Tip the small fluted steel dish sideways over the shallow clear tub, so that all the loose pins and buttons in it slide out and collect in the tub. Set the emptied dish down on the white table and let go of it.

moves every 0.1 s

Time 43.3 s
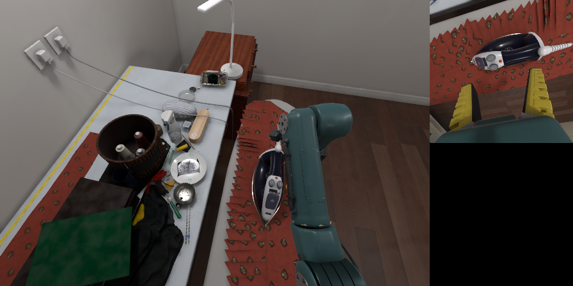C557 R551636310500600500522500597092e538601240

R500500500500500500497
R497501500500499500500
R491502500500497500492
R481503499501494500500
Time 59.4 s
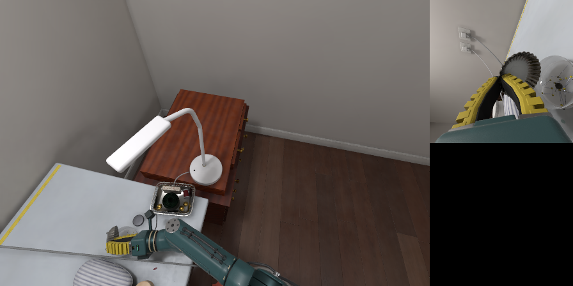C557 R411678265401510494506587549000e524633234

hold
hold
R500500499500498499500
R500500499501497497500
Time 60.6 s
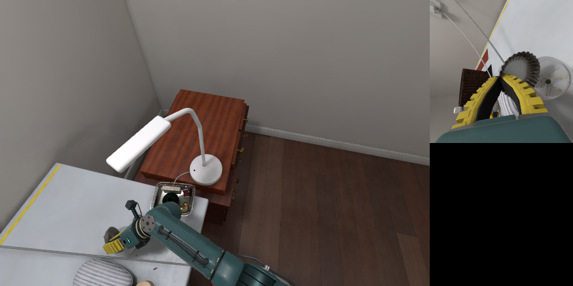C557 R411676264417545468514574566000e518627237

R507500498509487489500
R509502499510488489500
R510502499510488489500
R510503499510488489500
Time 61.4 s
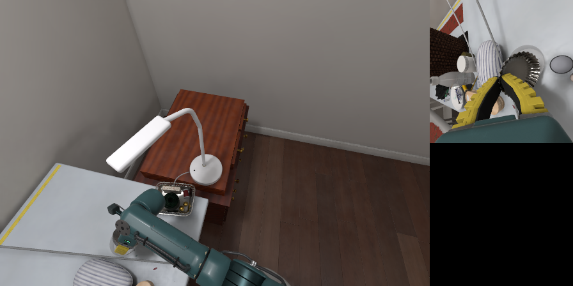C557 R421679263449577463504545589000e510622239

R517506501513488492500
R517506501513488493500
R518507501513487494500
R518508502513487494500
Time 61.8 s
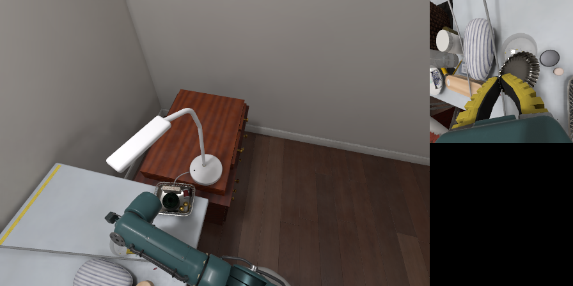C557 R429681264463588471490527596000e511623237

R517507502514488495500
R517508503514488495500
R517509503514488496500
R516509504515488497500
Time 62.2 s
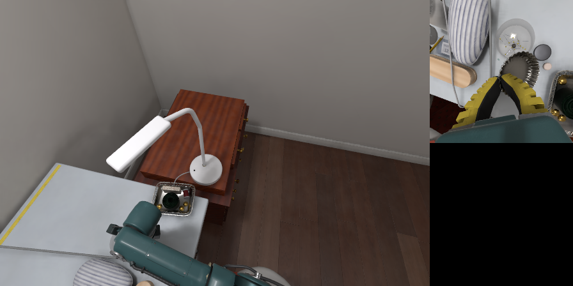C557 R436685265474595485474508596000e514625233

R517510503515488498500
R516510503515488498500
R515511504514488498500
R513512504514488499500
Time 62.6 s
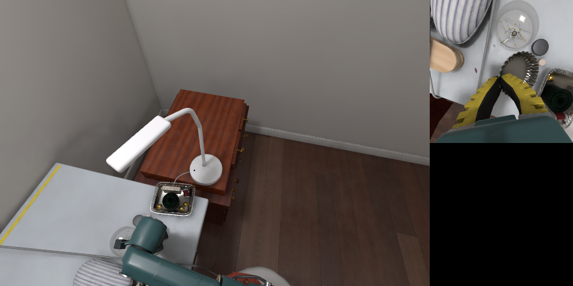C557 R443689267478598501456489589000e520628229

R512512504514487499500
R510513504513486500500
R508513505513486500500
R508513505512487500500
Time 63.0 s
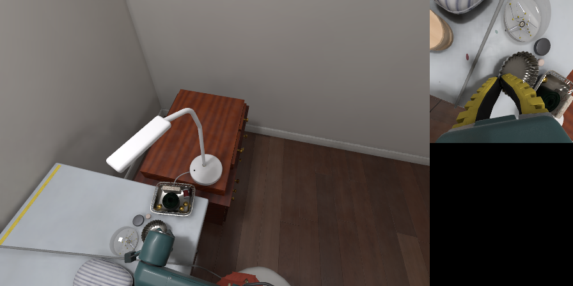C557 R447695269477596515439474575000e526631226

R507513504511489501500
R505513503509491501500
R503512501506495501500
R501510501504498502500
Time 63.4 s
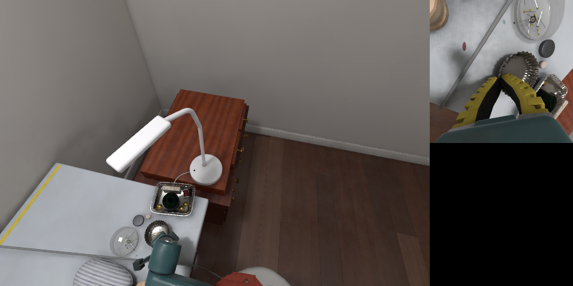C557 R449700270474594524432465564001e530632224

R501507501
R501505500501500501500
hold
hold
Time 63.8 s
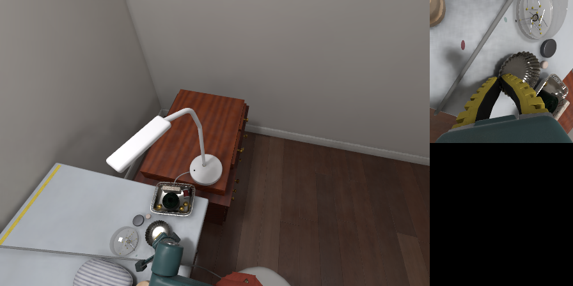C557 R449702270473593525432463563001e531633224

hold
R500501500500500500514
R500500500
R500497499
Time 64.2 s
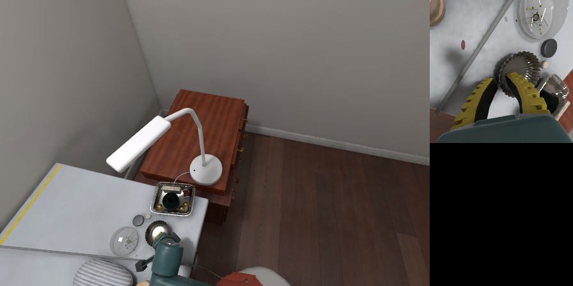C557 R450702270473593525432463563021e531633224

R501493498
R503487497
R505480496500500500513
R505472496
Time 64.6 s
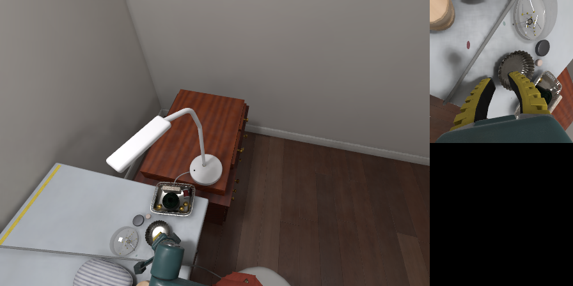C557 R451695268472593525432463563034e534633223

R504466497500500500521
R503462497
R503460497500500500521
R502462498
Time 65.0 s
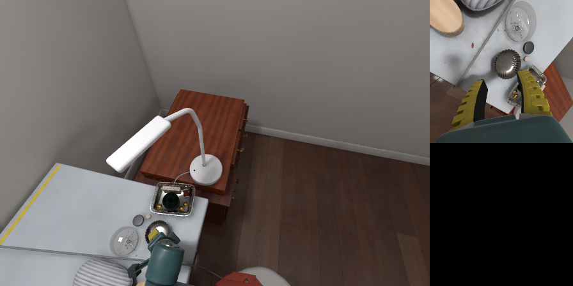C557 R453678267472592526432462563065e537631222

R501467499500500499509
R501477499
R500486499
R500493500
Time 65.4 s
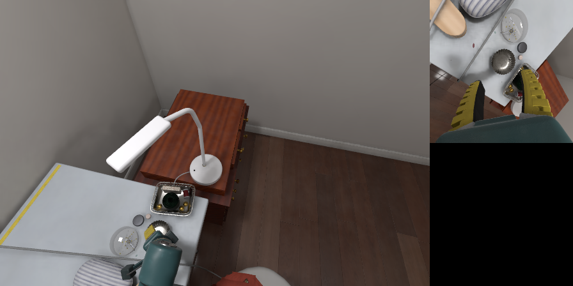C557 R453670266473593526432462563070e536630222

hold
hold
hold
hold
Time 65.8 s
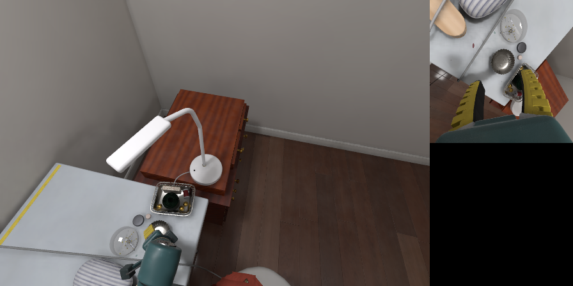C557 R453669267473593526432463563070e536630222

hold
hold
hold
hold
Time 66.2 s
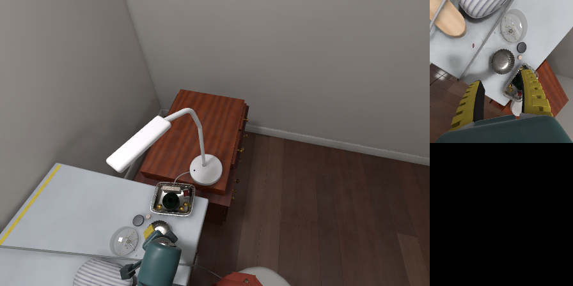C557 R453669267473593526432463563070e536630222

done
